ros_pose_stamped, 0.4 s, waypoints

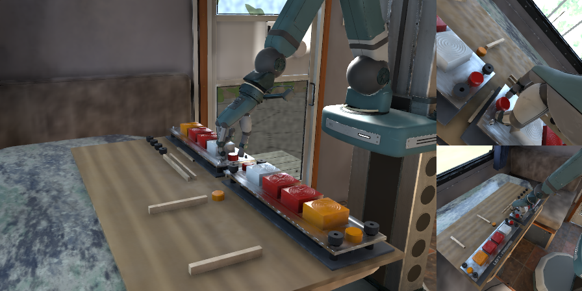R 518 50 375, 0 0 -100, 100 8 0, 19, tips 15 24 124, 15 70 126, 6 45 65. Base. Camera 941 862 681, -41 -86 -30, -90 43 0
pose: {position: {x: 0.5182, y: 0.0505, z: 0.3749}, orientation: {x: 0.679, y: 0.734, z: 0.000, w: 0.000}}
gripper: {position: 0.0185}
thumb: {thumb_x: 0.0149, thumb_y: 0.0239, thumb_z: 0.1242}
index: {index_x: 0.0151, index_y: 0.0700, index_z: 0.1256}
middle: {middle_x: 0.0064, middle_y: 0.0449, middle_z: 0.0646}
base: {forward: 0.0000, left: 0.0000, turn_left: 0.000}

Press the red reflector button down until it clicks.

pose: {position: {x: 0.5182, y: 0.0505, z: 0.3839}, orientation: {x: 0.679, y: 0.734, z: -0.001, w: 0.001}}
gripper: {position: 0.0190}
thumb: {thumb_x: 0.0151, thumb_y: 0.0239, thumb_z: 0.1242}
index: {index_x: 0.0151, index_y: 0.0707, index_z: 0.1256}
middle: {middle_x: 0.0064, middle_y: 0.0431, middle_z: 0.0734}
